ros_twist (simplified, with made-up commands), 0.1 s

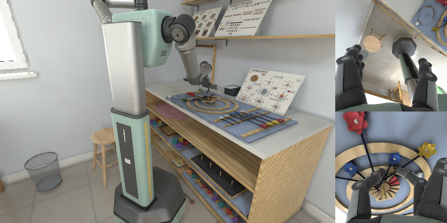R 642 -165 870, 10 -7 -99, 83 -54 12, 25, tips 0 -22 145, 23 100 131, 0 20 146, -23 102 129. L 410 331 1265, 0 0 -100, 0 -100 0, 126, tips 0 76 145, 23 -74 147, 0 -74 147, -23 -74 147. Base. Camera -782 -694 1308, 77 50 -38, 54 -84 -2

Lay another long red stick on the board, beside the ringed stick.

right_twist: {linear: {x: -0.076, y: 0.119, z: -0.036}, angular: {x: -0.11, y: -0.21, z: 0.43}}
right_gripper: {position: 0.020}
right_thumb: {thumb_x: 0.000, thumb_y: -0.015, thumb_z: 0.007}
right_index: {index_x: 0.000, index_y: 0.000, index_z: 0.000}
right_middle: {middle_x: 0.000, middle_y: 0.026, middle_z: 0.013}
right_ring: {ring_x: 0.000, ring_y: 0.014, ring_z: -0.002}
left_twist: {linear: {x: 0.000, y: 0.000, z: 0.000}, angular: {x: 0.00, y: 0.00, z: 0.00}}
left_gripper: {position: 0.126}
left_thumb: {thumb_x: 0.000, thumb_y: 0.000, thumb_z: 0.000}
left_index: {index_x: 0.000, index_y: 0.000, index_z: 0.000}
left_middle: {middle_x: 0.000, middle_y: 0.000, middle_z: 0.000}
left_ring: {ring_x: 0.000, ring_y: 0.000, ring_z: 0.000}
cmd_vel: {linear: {x: 0.000, y: 0.000}, angular: {z: 0.00}}
